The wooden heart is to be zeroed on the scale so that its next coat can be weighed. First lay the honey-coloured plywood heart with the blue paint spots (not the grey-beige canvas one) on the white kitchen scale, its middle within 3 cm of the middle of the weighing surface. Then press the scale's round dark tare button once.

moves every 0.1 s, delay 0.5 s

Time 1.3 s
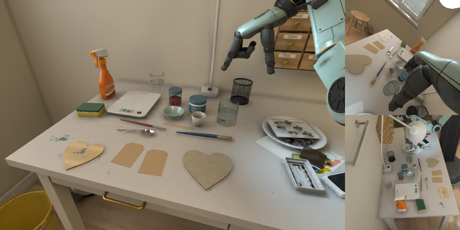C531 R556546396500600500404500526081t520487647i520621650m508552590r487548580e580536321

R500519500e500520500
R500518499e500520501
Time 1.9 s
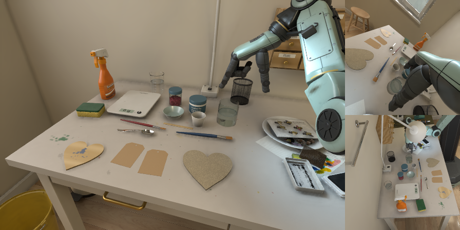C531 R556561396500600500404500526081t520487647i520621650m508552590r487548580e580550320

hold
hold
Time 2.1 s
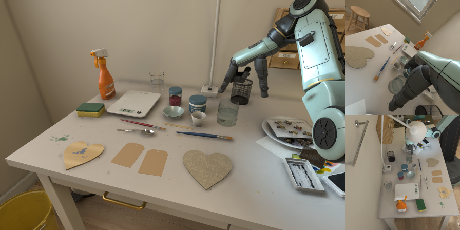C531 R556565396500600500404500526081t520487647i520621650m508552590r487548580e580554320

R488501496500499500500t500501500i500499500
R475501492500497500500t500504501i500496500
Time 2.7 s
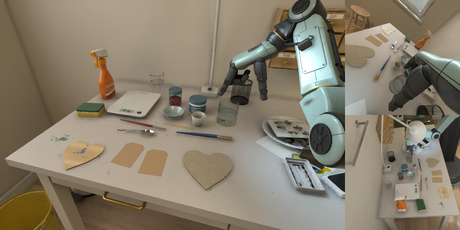C531 R554566395500600500403500526079t520487648i520619650m508552590r487548580e579555320

R444501482500490501500i500508498
R444502482500489501500t500508501i500501500m500500499r500500499
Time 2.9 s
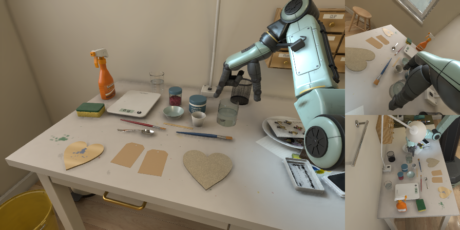C531 R546566393500600500403500522072t520491648i520613652m508552590r487548580e576556319

R444502482500488501500t500501500i500507498m500501500r500501500
R444501483500487501500t500499500i500502499
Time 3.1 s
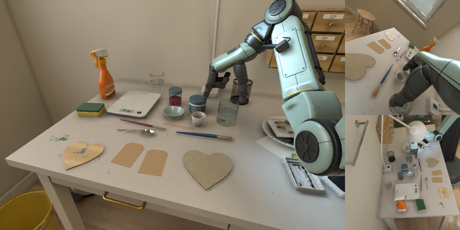C531 R533566389501600500401501516066t520497649i520612652m508552590r487548580e570557318

R444501483500487501500i500502499m500500501r500500501
R444502482500488501500i500502499
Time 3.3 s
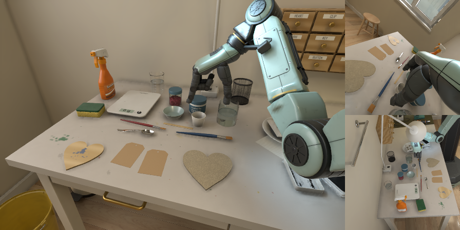C531 R521567385501600500400501508066t520498649i520613652m508552590r487548580e564557318

R444502482500488501500t500499500i500505498
R445502482500488501500
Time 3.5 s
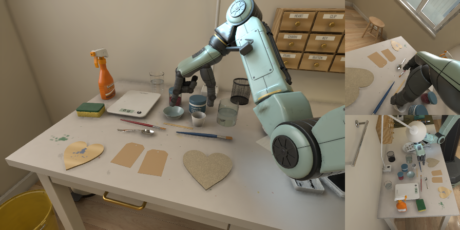C531 R508567382501600500400501498063t520502649i520614651m508552589r487548579e558556317

R444501483500488501500t500502500i500507498
R444502483500489501500t500512501i500498500m500500497r500500498
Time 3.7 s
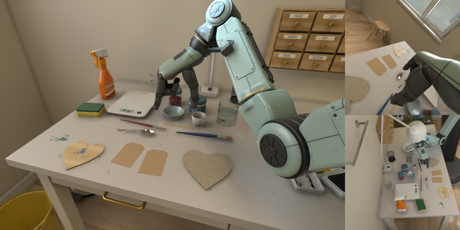C531 R496568378501600500401501488065t520499649i520612652m508553590r487549580e551554318

R444502483500490501500t500522501i500487502m500499496r500500496
R444503482500490501500t501525500i501481501m500500496
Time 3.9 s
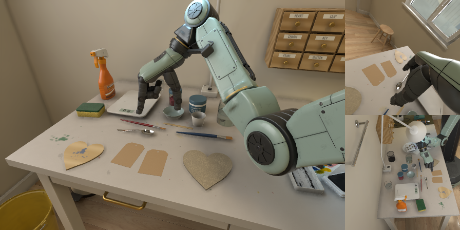C531 R483568374501600500402501479065t520498649i520611652m508552590r487548580e545551318

R445503483501491501500t500488499i499514497m500500502r500500502
R448504484501493501500i499519496
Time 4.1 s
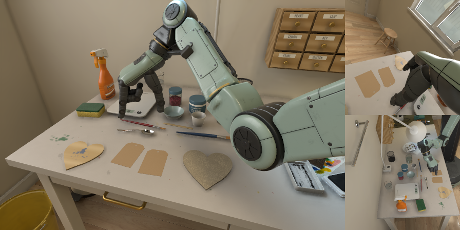C531 R471569370501600500405501470065t520498649i520612652m508552590r487548580e538548318

R460505488500496501500t499482499i499515497
R474505492t500494499i500502498
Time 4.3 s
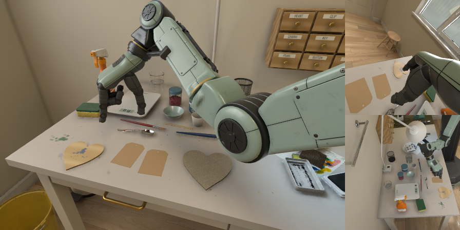C531 R458569367501600499407501462049t520510650i520604653m508552587r487548578e530544319

R488503497501500502500
R497501500
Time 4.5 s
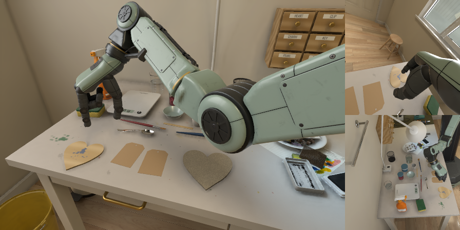C531 R446570363501600500410501456040t520517650i520600653m508552587r487548577e523538319

Rt500499500
hold
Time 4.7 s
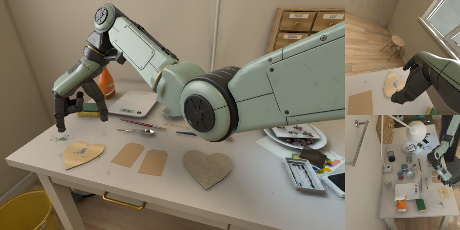C531 R436571360502600499412501452065t519500649i520615651m508552589r487548580e517533319

R500501500500500500500
R500505500e500505500
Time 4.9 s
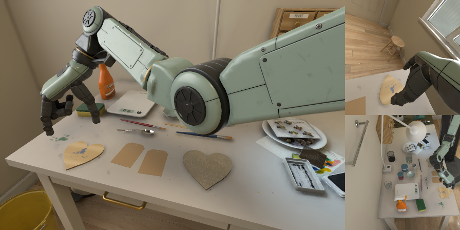C531 R433572359501600500412501452065t519499649i520614650m508552589r487548580e515532318

R500512500e500513500
R500520500e500519500
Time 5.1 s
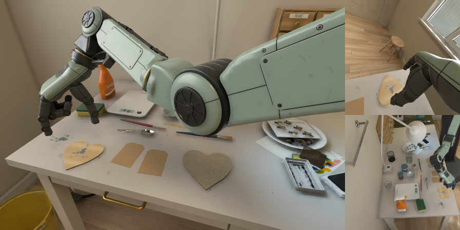C531 R433572359500600500412500452066t519498649i520615650m508552589r487548580e516532318

R500525500e501521500
R500524500e501521500
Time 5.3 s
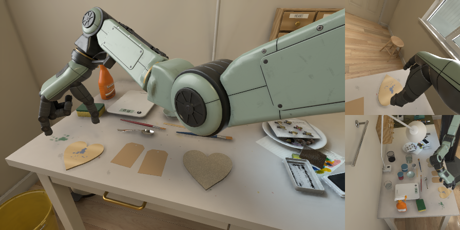C531 R433572359500600500412500452066t519498649i520615650m508552589r487548580e516532318

R501521500e500521500
R500519500e500520500
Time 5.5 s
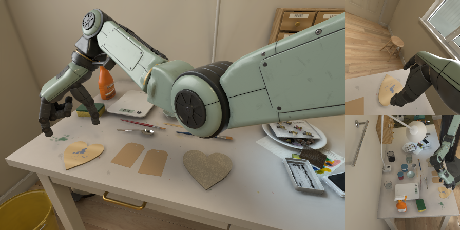C531 R433575359500600500412500452066t519498649i520615650m508552589r487548580e516535318

R500516500e499519501
R500508500e499513501
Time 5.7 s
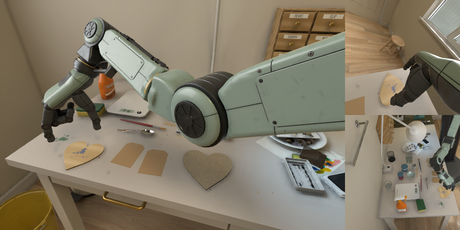C531 R432581359500600500412500452066t519498649i520615650m508552589r487548580e516539318

hold
hold
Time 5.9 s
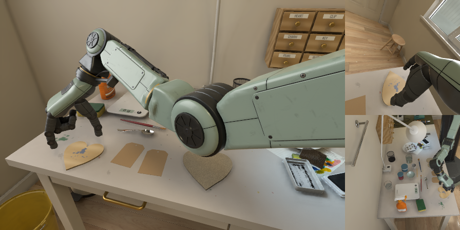C531 R433585359500600500412500452066t519498649i520615650m508552589r487548580e516544318

hold
hold
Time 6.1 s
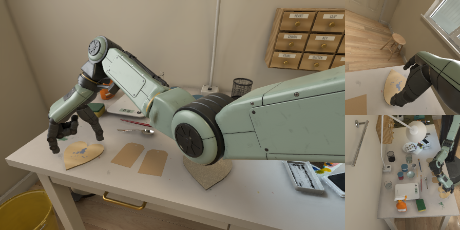C531 R433589359500600500412500452066t519498649i520615650m508552589r487548580e516548318

R501507504
R502512507
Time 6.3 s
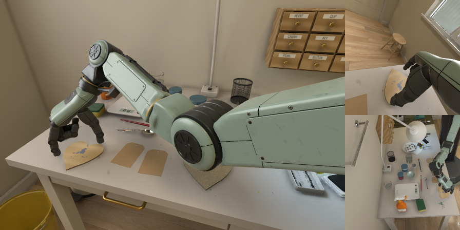C531 R433590359500600500412500452066t519498649i520615650m508552589r487548580e516550318

R502513506
R501512503
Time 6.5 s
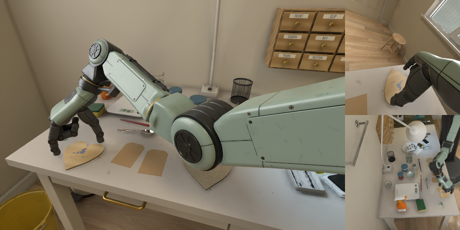C531 R433589359500600500412500452066t519498649i520615650m508552589r487548580e516549318

R501509501
R500506500
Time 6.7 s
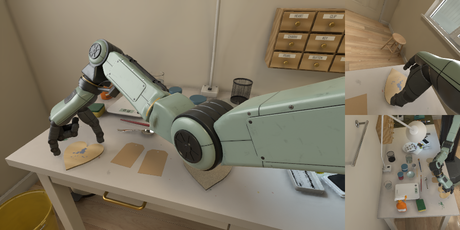C531 R433591360500600500412500452066t519498649i520615650m508552589r487548580e516549318

R500503500
hold
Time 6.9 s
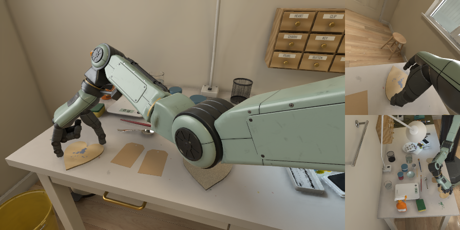C531 R433594361500600500412500452066t519498649i520615650m508552589r487548580e516549319

Ri500499501
hold
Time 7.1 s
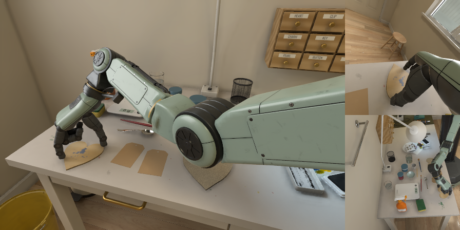C531 R433596362500600500412500452067t519498649i520615650m508552589r487548580e516549319

Rt500502500i500496500
R500502500t500505500i500493500
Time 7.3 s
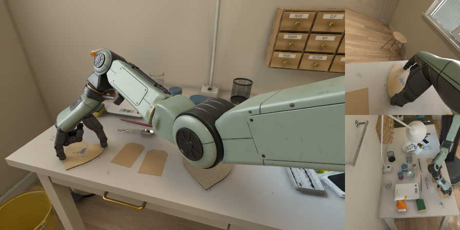C531 R433596362500600500412500452067t519498649i520615649m508552589r487548580e516549319

Rt500509500i500490500
R500501500t500512500i500489499
Rt500511498i500494500
Rt500503501r500500499
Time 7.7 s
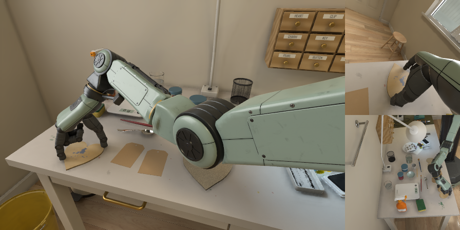C531 R433596362500600500412500452066t519498649i520614650m508552589r487548580e516549319

Rt500508501i501491501m500500497r500500497
Rt500511501i501485501m500500496r500500496
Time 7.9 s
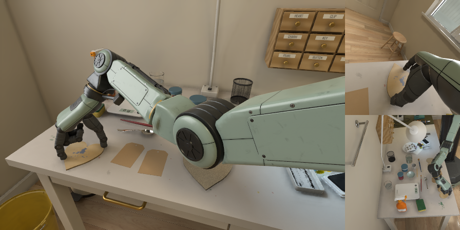C531 R433596362500600500412500452061t520501649i519609650m508552589r487548580e516549319

R500500500t500512501m500500496r500500496
Rt500515500i501484500m500500496r500500497
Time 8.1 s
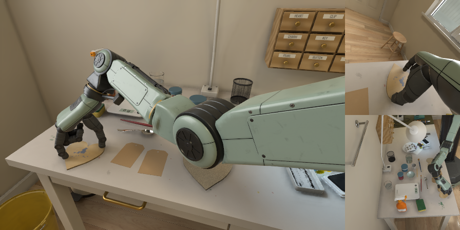C531 R433596362500600500412500452057t519504648i519608649m508552589r487548580e516549319

Ri501485500m500500496r500500497
Rm500500496r500500497
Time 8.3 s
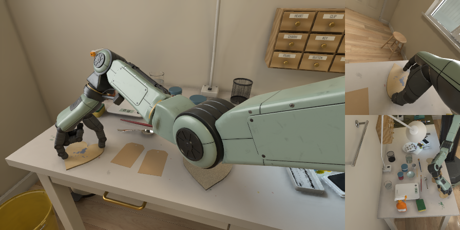C531 R433596362500600500412500452057t520504649i519608649m508552588r487548579e516549319

Rm500500496r500501497
R500499500m500500496r500501497
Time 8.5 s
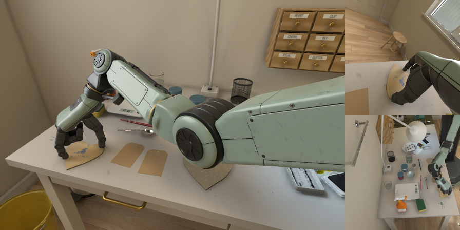C531 R433596362500600500412500452057t520504649i519607650m508552585r487549576e516549319

R500495500
R500488501500501500500m500501497r500501497
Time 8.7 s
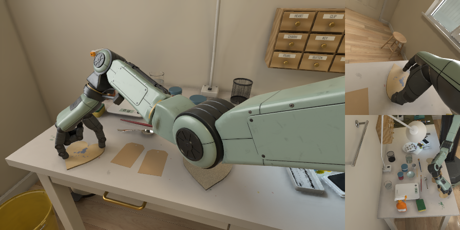C531 R433596362500600500412500452056t520504649i519607650m508552583r487549574e516549319

R503478507500504500500
R507471515500508500500
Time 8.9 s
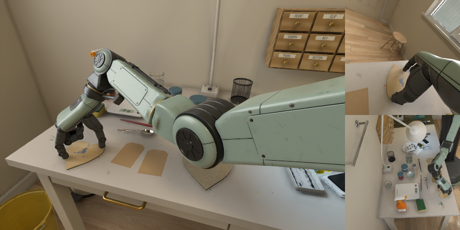C531 R433596362500600500412500452056t520504649i519607650m508552580r487549572e516549319

R511476527500512500500m500501500r499502499
R514485535499516500500
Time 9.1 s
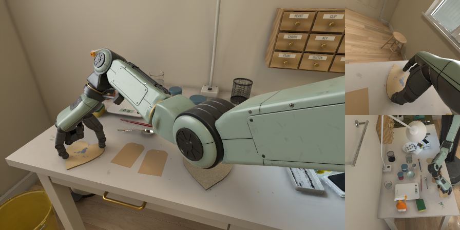C531 R433595362500600500412500452057t520504649i519607650m508552578r487550570e516549319

R514493536499518500500
R513498534500519500500
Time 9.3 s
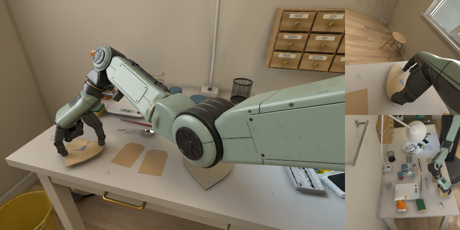C531 R434591363500600500411500454057t520504649i519607650m508553576r487550568e516549320

R512500532501519500500
R512500530501518500500
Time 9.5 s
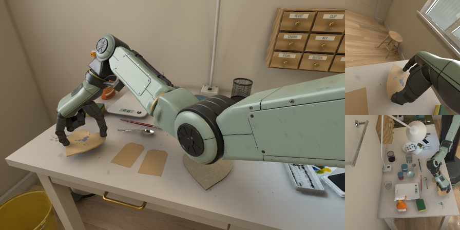C531 R436585369500600500407500463057t520504649i519607650m508554576r487551568e518548322

R512500529501518500500
R511500528501518500500
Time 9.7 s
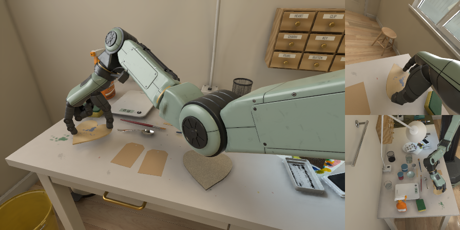C531 R440583377500600499403500476057t520504649i519607650m508554576r486552567e520547325

R511500527500518500500
R510500527500518500500
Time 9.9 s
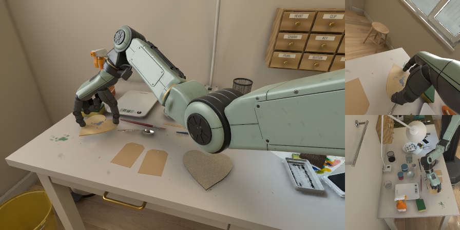C531 R442583384500600499400500490057t520504649i519607650m508554576r486552567e523547326

R510500527501519500500
R511500527501519499500
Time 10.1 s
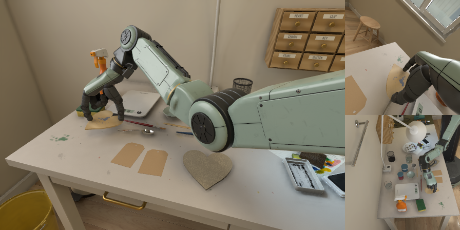C531 R445583390500600500400500504057t520504649i519607650m508554576r486552567e524548327

R512500528501518499500
R511500528501518500500
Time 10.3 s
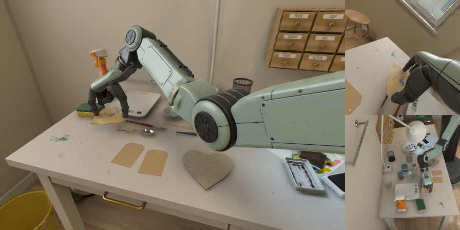C531 R448583396500600499402500518057t520504649i519607650m508554576r486552567e526548328

R511500529501519500500
R511499530501519500500
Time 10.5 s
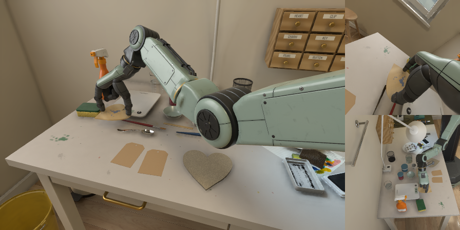C531 R450583403500600499405500532057t520504649i519607650m508554576r486552567e527547329

R512499532501518500500
R513501533501518500500
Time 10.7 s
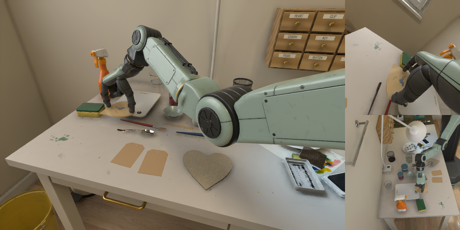C531 R453583409500600499411501545057t520504649i519607650m508554576r486552567e527546330

R513504534501517500500
R513507534501515499500
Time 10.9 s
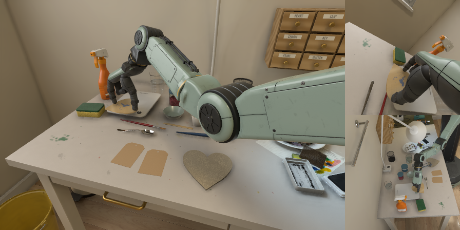C531 R456583415500600499418501558057t520504649i519607650m508554576r486552567e528545331

R511512527501512499500
R507516518502508500500
